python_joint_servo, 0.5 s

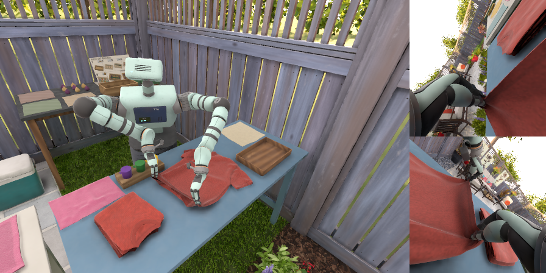R joints 128 38 -112 120 69 -80 144, 519 -2 73, 18 2 -98, 98 11 18, 0, tips 14 42 104, 18 47 107, 3 37 104. L joints 117 55 -118 84 50 -22 69, 732 169 84, 37 9 -93, -80 54 -27, 0, tips 12 -37 105, 18 -43 106, 4 -41 106. Torso joints 129. Base. Camera 1296 28 775, -82 23 -53, 24 97 4
right.servo_j([2.229, 0.665, -1.951, 2.095, 1.200, -1.388, 2.508])
right.gripper.move(0.000)
right.move_thumb(0.014, 0.042, 0.104)
right.move_index(0.018, 0.047, 0.107)
right.move_middle(0.003, 0.037, 0.104)
left.servo_j([2.041, 0.966, -2.052, 1.460, 0.874, -0.392, 1.208])
left.gripper.move(0.000)
left.move_thumb(0.012, -0.037, 0.105)
left.move_index(0.018, -0.043, 0.106)
left.move_middle(0.004, -0.041, 0.106)
torso.move(0.129)
base.move(0.000, 0.000, 0.000)

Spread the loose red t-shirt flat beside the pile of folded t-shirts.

right.servo_j([2.202, 0.675, -1.953, 2.065, 1.207, -1.334, 2.445])
right.move_thumb(0.017, 0.068, 0.090)
right.move_index(0.016, 0.025, 0.096)
right.move_middle(0.004, 0.030, 0.100)
left.servo_j([2.014, 0.916, -2.053, 1.403, 0.887, -0.375, 1.200])
left.move_thumb(0.017, -0.069, 0.089)
left.move_index(0.015, -0.023, 0.096)
left.move_middle(0.004, -0.030, 0.100)
